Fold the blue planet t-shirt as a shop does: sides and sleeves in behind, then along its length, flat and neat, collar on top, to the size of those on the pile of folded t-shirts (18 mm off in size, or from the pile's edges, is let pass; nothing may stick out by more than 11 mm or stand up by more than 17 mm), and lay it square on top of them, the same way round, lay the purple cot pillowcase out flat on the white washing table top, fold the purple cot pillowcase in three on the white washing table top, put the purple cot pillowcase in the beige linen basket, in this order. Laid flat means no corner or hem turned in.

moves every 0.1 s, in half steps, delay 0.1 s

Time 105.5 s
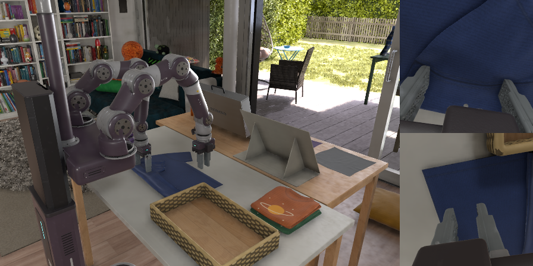C522 R506677580500600500423500437028e479560558 L430700622500600500565500424093e431574622

L490500496499498502500
hold
L497500498500500500500
L497500498
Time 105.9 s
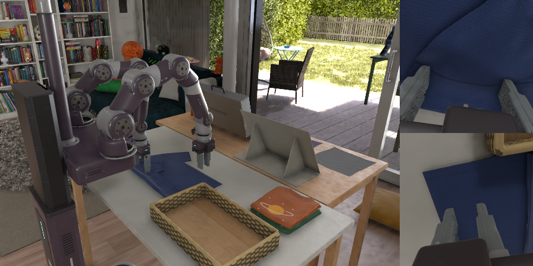C522 R506677580500600500423500437028e479560558 L430700621500600500566500425093e431574622

hold
hold
R491498511
R485498524
R478500538
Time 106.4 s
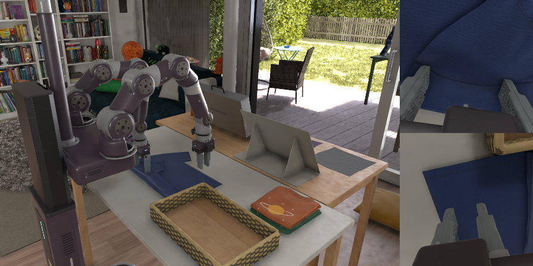C522 R506677581500600500422500437028e479560558 L430700621500600500566500425093e431574622

R472502549
R467506557
R465508563
R464510565
